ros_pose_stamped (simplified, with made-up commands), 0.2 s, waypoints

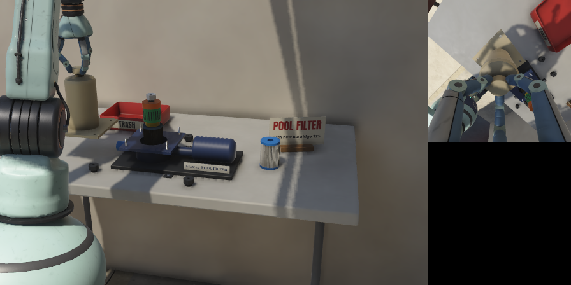R 404 247 1025, 0 0 -100, 54 -84 0, 28, tips 0 -23 146, 18 10 146, -20 12 146. Base. Camera -736 -735 1389, 83 41 -38, 44 -90 -1
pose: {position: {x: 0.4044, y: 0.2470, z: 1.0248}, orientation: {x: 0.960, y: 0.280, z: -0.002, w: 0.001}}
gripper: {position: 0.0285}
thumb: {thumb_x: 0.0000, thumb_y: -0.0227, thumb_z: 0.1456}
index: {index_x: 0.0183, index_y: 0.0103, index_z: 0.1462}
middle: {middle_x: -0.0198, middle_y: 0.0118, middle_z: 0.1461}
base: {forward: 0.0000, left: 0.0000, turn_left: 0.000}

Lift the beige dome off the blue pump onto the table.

pose: {position: {x: 0.3994, y: 0.2687, z: 0.9818}, orientation: {x: 0.960, y: 0.280, z: -0.001, w: -0.002}}
gripper: {position: 0.0135}
thumb: {thumb_x: 0.0000, thumb_y: -0.0022, thumb_z: 0.1351}
index: {index_x: -0.0097, index_y: -0.0037, index_z: 0.1282}
middle: {middle_x: 0.0070, middle_y: -0.0044, middle_z: 0.1292}
